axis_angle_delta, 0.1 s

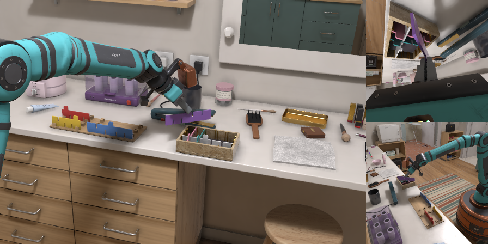R 925 -58 131, 58 -35 -74, 52 85 1, 3. Camera -255 -737 690, 79 46 -41, 52 -85 3

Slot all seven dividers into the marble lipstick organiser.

position: 0.8 -3.3 0.0; rotation: -0.03 0.02 -1.00 13.5; gripper: 0.0
